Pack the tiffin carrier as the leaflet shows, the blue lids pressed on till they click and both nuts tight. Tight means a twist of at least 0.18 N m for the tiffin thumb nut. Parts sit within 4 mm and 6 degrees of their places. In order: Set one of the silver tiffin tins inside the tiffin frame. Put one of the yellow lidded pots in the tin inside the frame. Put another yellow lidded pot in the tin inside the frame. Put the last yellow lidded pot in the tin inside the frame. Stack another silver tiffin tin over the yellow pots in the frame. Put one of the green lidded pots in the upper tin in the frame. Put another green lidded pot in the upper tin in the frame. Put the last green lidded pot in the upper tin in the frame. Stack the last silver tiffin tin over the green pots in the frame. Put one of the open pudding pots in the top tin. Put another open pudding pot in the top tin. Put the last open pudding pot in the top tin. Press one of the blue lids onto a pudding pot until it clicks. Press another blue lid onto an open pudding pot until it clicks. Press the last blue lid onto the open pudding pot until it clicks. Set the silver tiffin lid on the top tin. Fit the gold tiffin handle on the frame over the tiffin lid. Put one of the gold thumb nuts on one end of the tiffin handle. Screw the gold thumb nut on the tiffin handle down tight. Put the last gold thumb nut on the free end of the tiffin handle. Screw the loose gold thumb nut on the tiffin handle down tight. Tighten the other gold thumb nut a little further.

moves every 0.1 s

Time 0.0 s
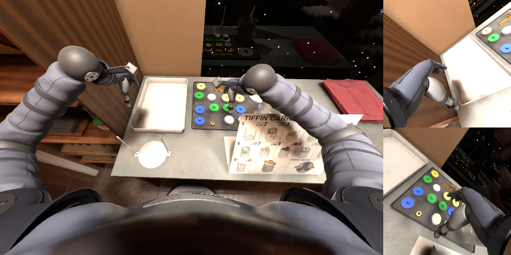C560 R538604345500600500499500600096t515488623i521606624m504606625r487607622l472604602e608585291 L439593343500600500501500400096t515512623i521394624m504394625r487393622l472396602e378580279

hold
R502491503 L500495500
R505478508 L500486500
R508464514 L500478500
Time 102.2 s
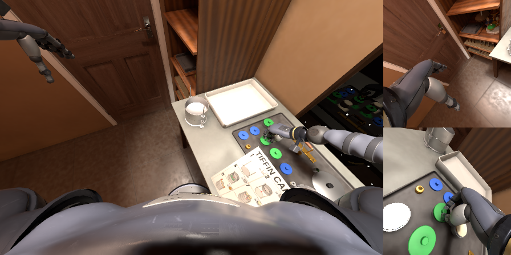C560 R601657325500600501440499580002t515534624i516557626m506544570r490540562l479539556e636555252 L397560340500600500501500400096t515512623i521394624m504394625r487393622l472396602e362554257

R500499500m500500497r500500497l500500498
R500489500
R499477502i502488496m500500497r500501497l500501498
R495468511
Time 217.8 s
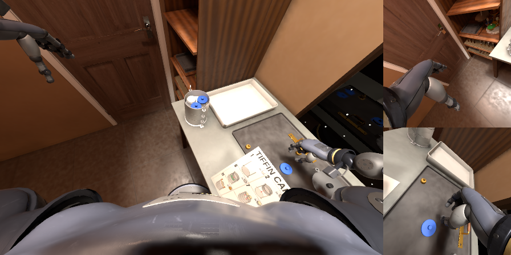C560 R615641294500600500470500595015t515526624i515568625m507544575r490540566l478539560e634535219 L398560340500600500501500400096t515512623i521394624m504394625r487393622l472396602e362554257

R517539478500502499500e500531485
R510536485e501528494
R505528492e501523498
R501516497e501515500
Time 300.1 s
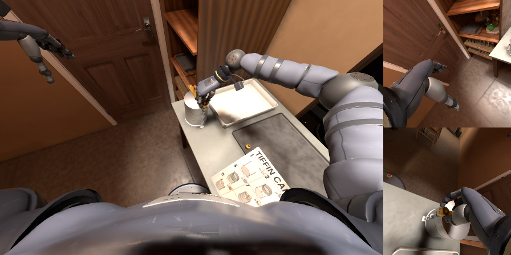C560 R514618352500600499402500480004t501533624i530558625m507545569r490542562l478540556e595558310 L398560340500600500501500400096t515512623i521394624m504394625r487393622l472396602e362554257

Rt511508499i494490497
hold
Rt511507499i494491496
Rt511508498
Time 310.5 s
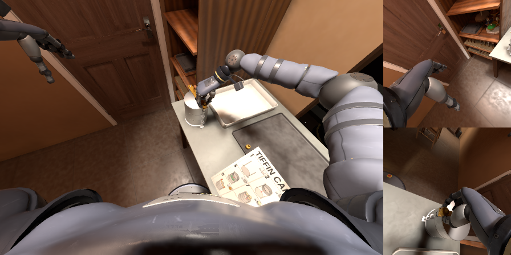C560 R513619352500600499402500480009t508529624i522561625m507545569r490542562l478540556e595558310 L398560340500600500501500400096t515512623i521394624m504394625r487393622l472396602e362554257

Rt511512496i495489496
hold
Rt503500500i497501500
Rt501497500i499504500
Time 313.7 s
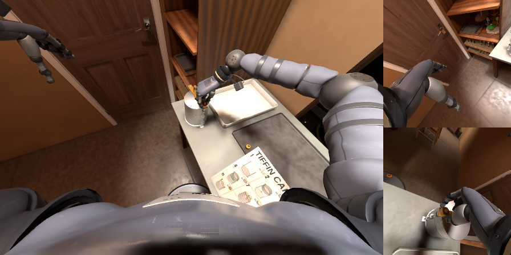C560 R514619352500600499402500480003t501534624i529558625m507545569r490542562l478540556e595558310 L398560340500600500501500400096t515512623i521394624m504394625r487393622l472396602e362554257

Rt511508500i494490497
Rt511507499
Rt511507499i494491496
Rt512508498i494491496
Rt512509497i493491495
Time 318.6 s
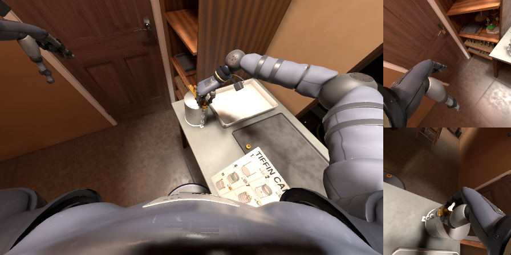C560 R513619352500600499402500480011t516527624i515562625m507545569r490542562l478540556e595558310 L398560340500600500501500400096t515512623i521394624m504394625r487393622l472396602e362554257

Rt501496500i500505500
Rt499496500
Rt494497500i505502500
R500500500t488501500i511498500
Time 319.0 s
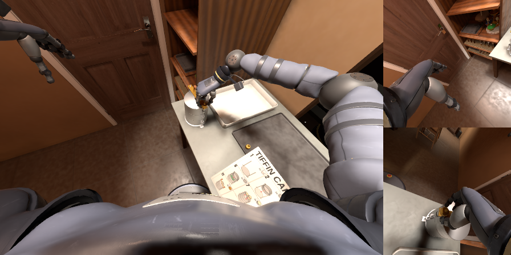C559 R513619352500600499402500480018t513523625i518567625m507545569r490542562l478540556e595558310 L397560340500600500501500400096t515512623i521394624m504394625r487393622l472396602e362554257

Rt485505500i514494500
Rt489508499i511493499
Rt497509499i504492499
Rt505511499i497490498
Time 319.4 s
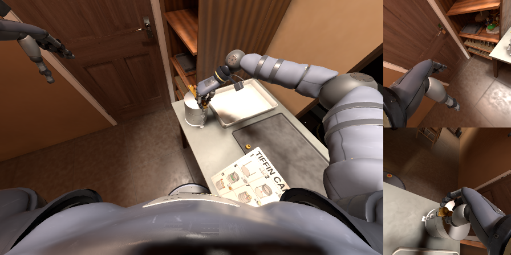C560 R514619352500600499402500480005t501532624i531559625m507545569r490542562l478540556e595558310 L398560340500600500501500400096t515512623i521394624m504394625r487393622l472396602e362554257

Rt509513499i493487497
Rt511508500i494490497
Ri494491497
Rt511508498i494491496
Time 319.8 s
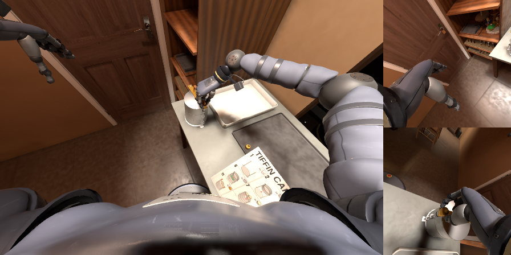C560 R513619352500600499402500480005t504532625i528558625m507545569r490542562l478540556e595558310 L398560340500600500501500400096t515512623i521394624m504394625r487393622l472396602e362554257

Rt511508498i493491496
Rt512509497i493491495
Rt512510497i493490496
Rt512511497i494489496
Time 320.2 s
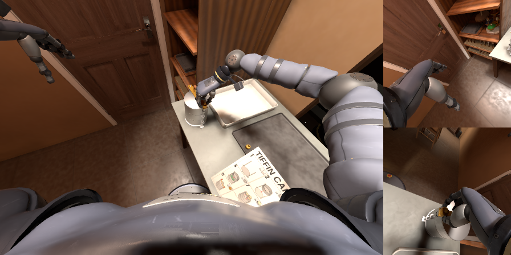C560 R513619352500600499402500480010t510528625i521562625m507545569r490542562l478540556e595558310 L398560340500600500501500400096t515512623i521394624m504394625r487393622l472396602e362554257

Rt511512496
Ri497488496
Rt503500499i497501499
Rt501497500i498504500
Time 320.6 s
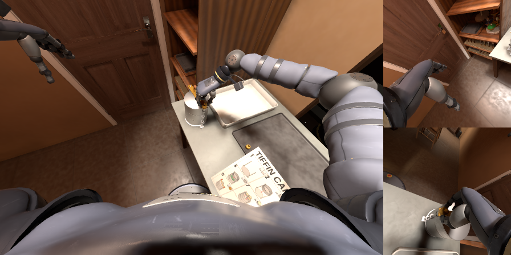C560 R513619352500600499402500480012t516527624i515563625m507545569r490542562l478540556e595558310 L398560340500600500501500400096t515512623i521394624m504394625r487393622l472396602e362554257

Rt500496500i500505500
Rt497497500i504503500
Rt491500500i509500500
Rt485504500i513496500
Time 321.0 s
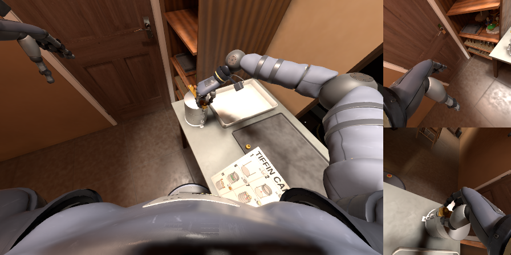C560 R513619352500600499402500480017t510524624i521567625m507545569r490542562l478540556e595558310 L398560340500600500501500400096t515512623i521394624m504394625r487393622l472396602e362554257

Rt486507500i513493500
Rt493508500i507492500
Rt502510499i499490498
Rt508513499i493488497
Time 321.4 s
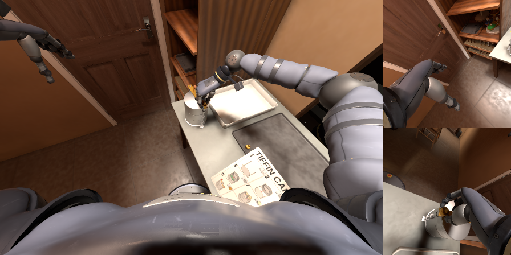C560 R513619352500600499402500480004t502533624i530558625m507545569r490542562l478540556e595558310 L398560340500600500501500400096t515512623i521394624m504394625r487393622l472396602e362554257

Rt510512498i493488496
Rt510508500i494491497
Rt511507499
Rt511507498i494491496
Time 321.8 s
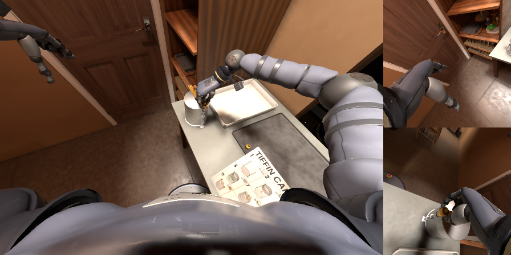C560 R513619352500600499402500480005t504532625i527558626m507545569r490542562l478540556e595558310 L398560340500600500501500400096t515512623i521394624m504394625r487393622l472396602e362554257

Rt512508497i494491495
Rt512509497i493490495
Rt512511497i493490496
Rt511512497
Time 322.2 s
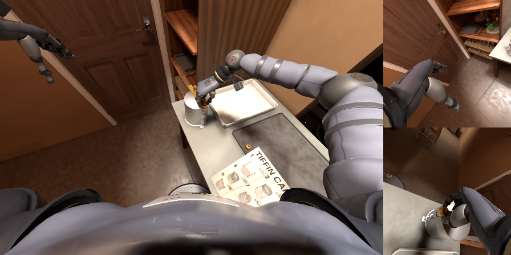C560 R513619352500600499402500480011t511528625i519562625m507545569r490542562l478540556e595559310 L398560340500600500501500400096t515512623i521394624m504394625r487393622l472396602e362554257

Rt509513496i496488496
Ri499488496
Rt502498499i498502499
Rt500495500i500505500
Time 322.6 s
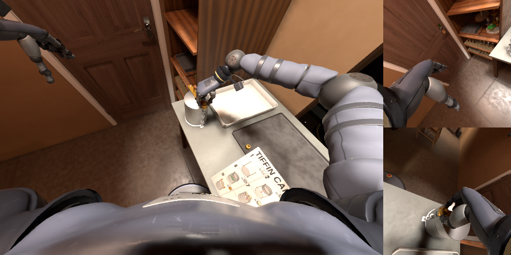C560 R513619352500600499402500480013t516526624i515564625m507545569r490542562l478540556e595558310 L398560340500600500501500400096t515512623i521394624m504394625r487393622l472396602e362554257

Rt498496500i501505500
Rt493498500i507502500
Rt487502500i512498500
Rt485506500i514494500
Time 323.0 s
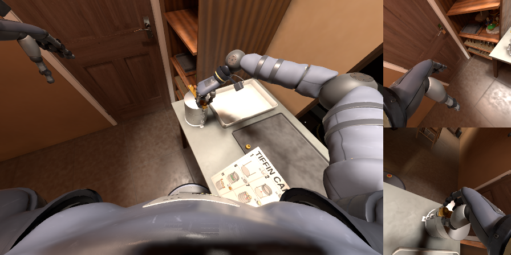C560 R513619352500600499402500480016t507524624i525566625m507545569r490542562l478540556e595558310 L398560340500600500501500400096t515512623i521394624m504394625r487393622l472396602e362554257

Rt490508500i510492500
Rt498510500i502491499
Rt506512499i495488497
Rt510513498i493487496
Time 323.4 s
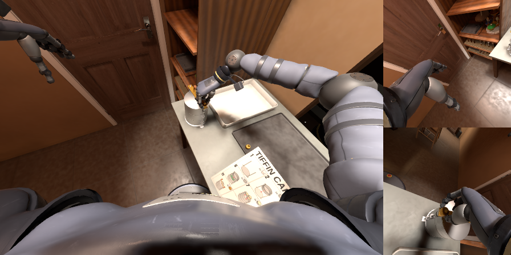C560 R513619352500600499402500480003t501534624i529557625m507545569r490542562l478540556e595558310 L398560340500600500501500400096t515512623i521394624m504394625r487393622l472396602e362554257

Rt511507499i494490497
Ri494491497
Rt511507499i493491496
Rt511508498i493491496
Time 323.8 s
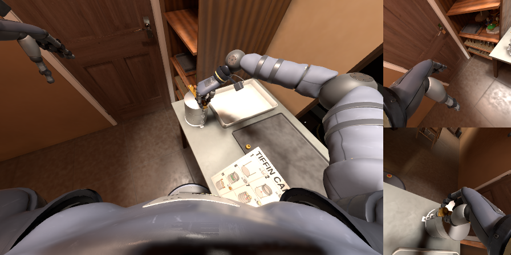C560 R513619352500600499402500480005t504532625i527558625m507545569r490542562l478540556e595558310 L398560340500600500501500400096t515512623i521394624m504394625r487393622l472396602e362554257

Rt511509497i493491495
Rt512510497i494490496
Ri495489496
Rt510513496i496488496
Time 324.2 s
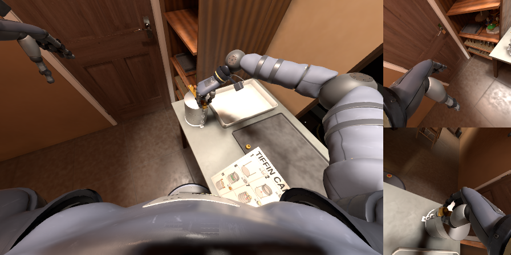C560 R513619352500600499402500480011t512528625i519562625m507545569r490542562l478540556e595559310 L398560340500600500501500400096t515512623i521394624m504394625r487393622l472396602e362554257

hold
Rt503499499i497501499
Rt501496500i499504500
Rt500496500i500505500
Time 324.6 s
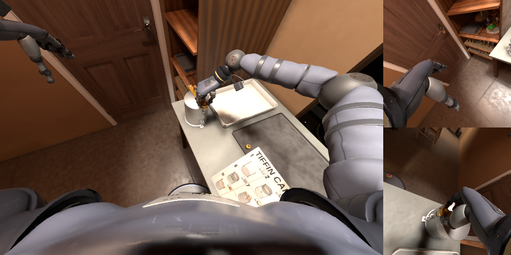C560 R513619352500600499402500480015t516525624i515565625m507545569r490542562l478540556e595559310 L398560340500600500501500400096t515512623i521394624m504394625r487393622l472396602e362554257

Rt496497500i504503500
Rt490501500i510500500
Rt485505500i514495500
Rt487507500i513493500
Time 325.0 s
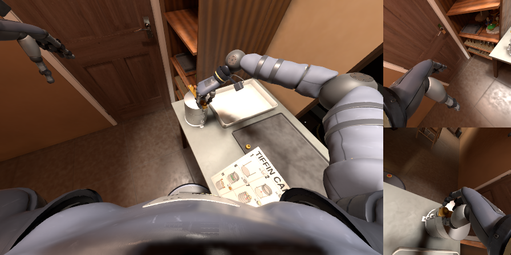C560 R513619352500600499402500480016t506525625i525566625m507545569r490542562l478540556e595558310 L398560340500600500501500400096t515512623i521394624m504394625r487393622l472396602e362554257

Rt495508499i506492499
Rt504511499i498490498
Rt509513499i493487497
Rt511508499i493490497
